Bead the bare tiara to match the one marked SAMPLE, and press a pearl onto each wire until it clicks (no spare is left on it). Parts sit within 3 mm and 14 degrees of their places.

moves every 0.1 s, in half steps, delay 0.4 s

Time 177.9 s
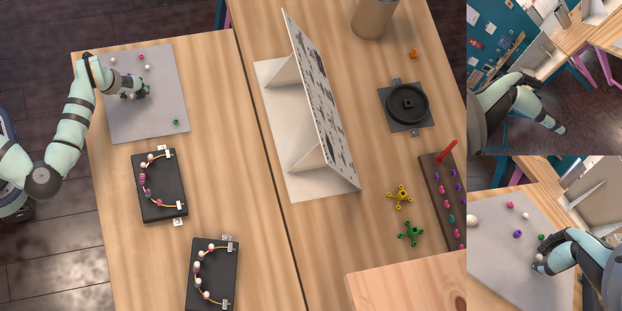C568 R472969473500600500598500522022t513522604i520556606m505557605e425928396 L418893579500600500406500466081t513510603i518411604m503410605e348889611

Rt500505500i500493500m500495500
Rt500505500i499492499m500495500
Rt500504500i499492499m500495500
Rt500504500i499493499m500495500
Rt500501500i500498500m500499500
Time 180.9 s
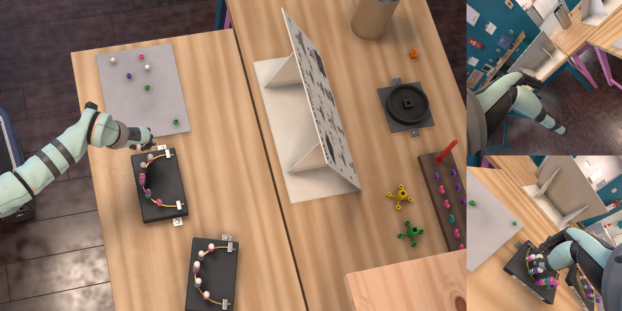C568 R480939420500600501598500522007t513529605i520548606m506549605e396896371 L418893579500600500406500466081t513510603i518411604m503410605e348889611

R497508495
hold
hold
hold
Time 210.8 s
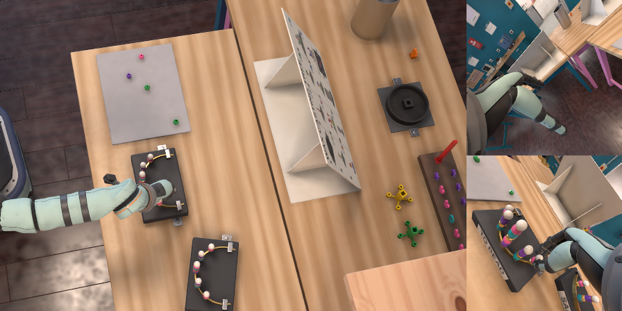C568 R493954396499600500584500554011t512525605i520549606m506550606e402912372 L419893578500600500406500466081t513510603i518411604m503410605e348889611

hold
Rm500500499
hold
hold
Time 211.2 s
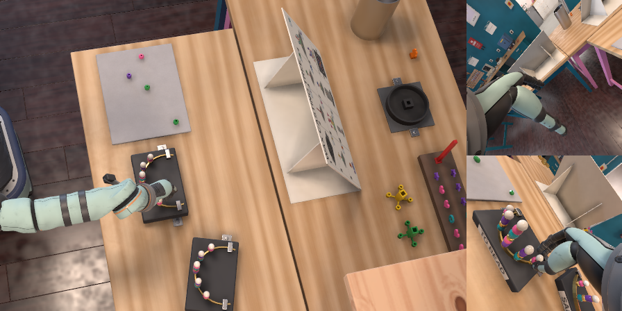C568 R493954396500600500584500554018t512524604i520555606m506554605e402912372 L418893579500600500406500466081t513510603i518411604m503410605e348889611

R496490499
R497484497
R496478499
R496476501
R496484501
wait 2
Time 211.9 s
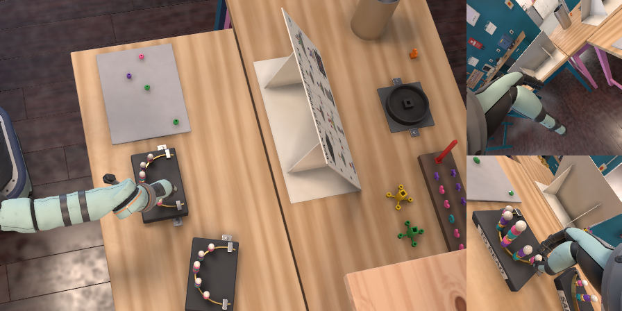C568 R493952396499600500584500554018t512524604i520555606m506554605e402911372 L418893579500600500406500466081t513510603i518411604m503410605e348889611

Rt500504500i500493499m500496500
hold
Rm500496500
Rt500504500i500495500m500495500
hold
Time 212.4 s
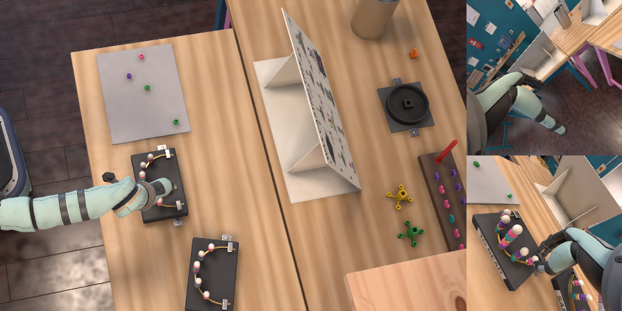C568 R493950396500600500584500554018t512524604i520555606m506554605e402910372 L418893579500600500406500466081t513510603i518411604m503410605e348889611

Rt500504500i500496500m500495500
Rt500504500i500495500m500495500
Rt500504500m500495500
Rt500504500
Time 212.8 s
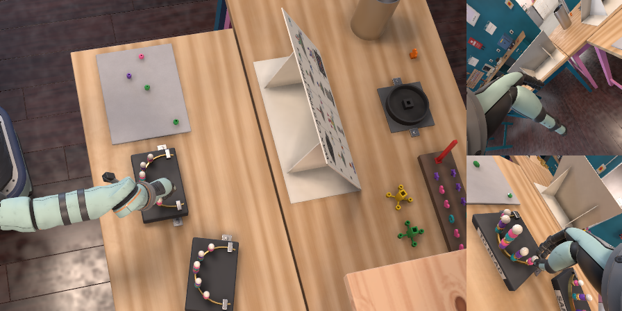C568 R493950396500600500584500554006t513529604i520547605m506549605e402910372 L418893579500600500406500466081t513510603i518411604m503410605e348889611

Rt500504500
R498498501t500502499i499498499m500498499
R498502501t501509497i498495498m499495498
R496506501t501510496m499494497
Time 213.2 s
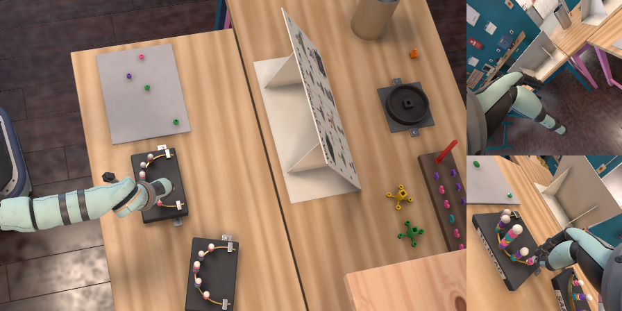C568 R493950396500600500584500554000t513533604i521542606m506543605e402910372 L418893579500600500406500466081t513510603i518411604m503410605e348889611

R496508501t501503499i499498499m500498499
R498510501t501505498i499496499m500498499
R498512501
R498516501
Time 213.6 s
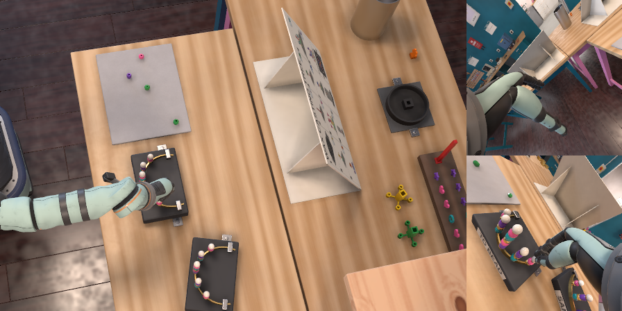C568 R493951396499600500584500554000t513535604i520541605m505541605e402911372 L418893579500600500406500466081t513510603i518411604m503410605e348889611

R498518499
R498518499
hold
hold
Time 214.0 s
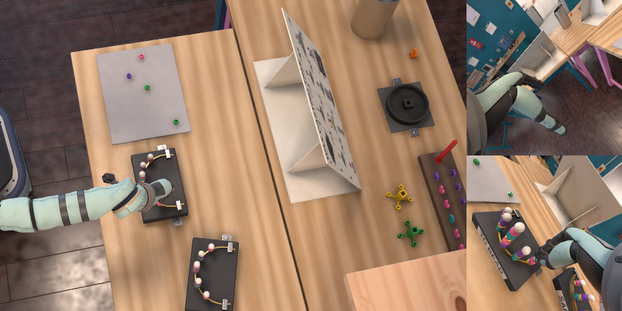C568 R493952396500600500584500554000t513534604i520541605m505539603e402911372 L418893579500600500406500466081t513510603i518411604m503410605e348889611

R498504501
R498490501t500505499i499498499
R492464500t500502500i500499500
R482438497t500496500i500506500m500505500
R462424494t500490500i500510500m500511500
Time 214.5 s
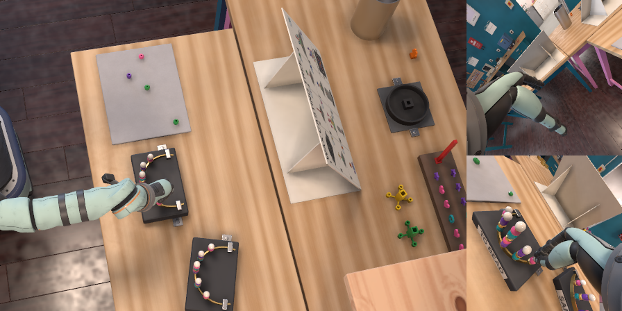C568 R493952396500600500584500554000t513534604i520540605m505539603e402911372 L418893579500600500406500466081t513510603i518411604m503410605e348889611

R447422490t500485500i501514501m501515501
R438428485t500482500i501518500m500519501
R435436487t500481500i500520500m500520501e440392515
R440446490t500481500i499521500m500520500e447426513
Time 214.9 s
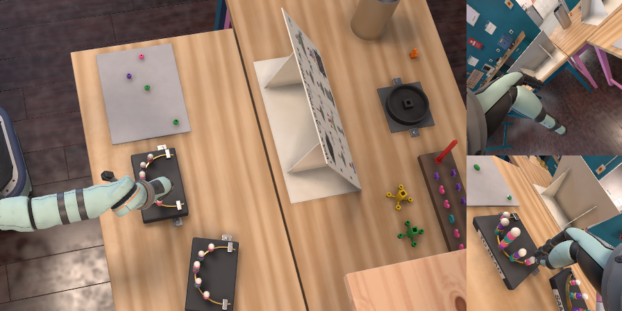C568 R491944396500600500584500554000t513533604i520542605m505542604e399904371 L419893579500600500406500465081t513510603i518411604m503410605e348889611

R449456490t500480500i499520500m500519500e456462503
R461472490t500481499i500519500m500519500e469482500
R473482493t500488499e480492499
R484490498t500495500
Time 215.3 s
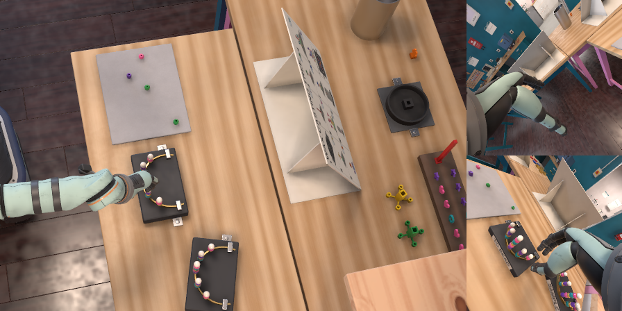C568 R478929393500600500584500554038t513513605i521563605m506564605e385882373 L418893579500600500406500466081t513510603i518411604m503410605e348889611

hold
hold
hold
R496496499
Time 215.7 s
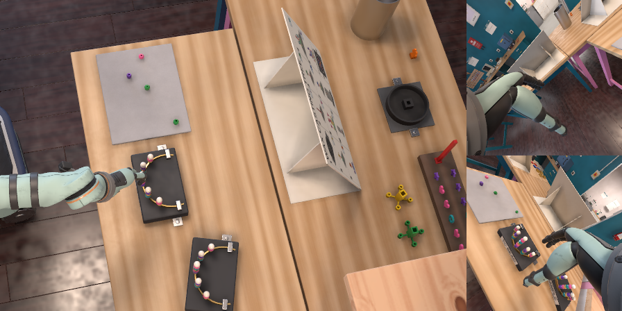C568 R471924391500600500584500554079t513493604i520585606m506585605e380879373 L418893579500600500406500466081t513510603i518411604m503410605e348889611

hold
hold
hold
hold
hold
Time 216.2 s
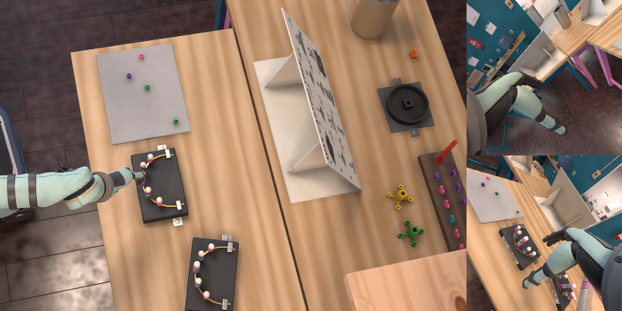C568 R471923391500600500584500554080t513493604i520586605m506586605e380879373 L418893579500600500406500466081t513510603i518411604m503410605e348889611

hold
hold
hold
hold
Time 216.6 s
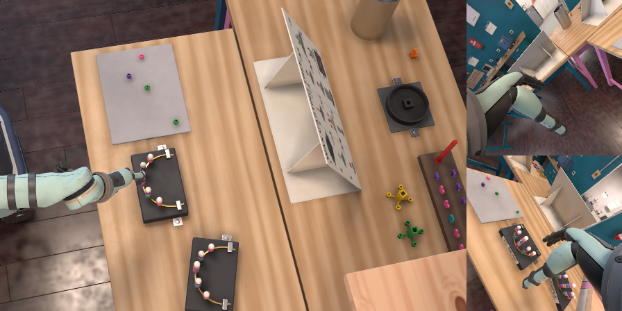C568 R471923391500600500584500554080t513493604i520586605m506586605e380879373 L418893579500600500406500466081t513510603i518411604m503410605e348889611

hold
hold
hold
hold
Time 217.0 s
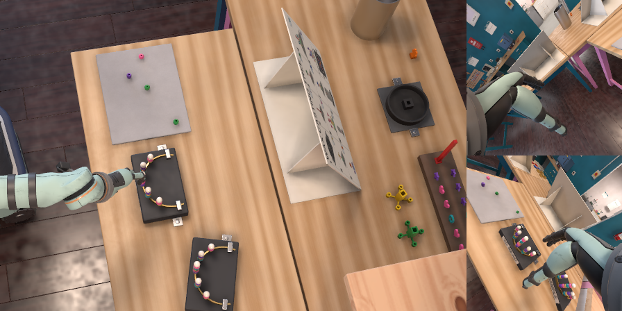C568 R471923391500600500584500554080t513493604i520586605m506586605e380879373 L418893579500600500406500466081t513510603i518411604m503410605e348889611

done
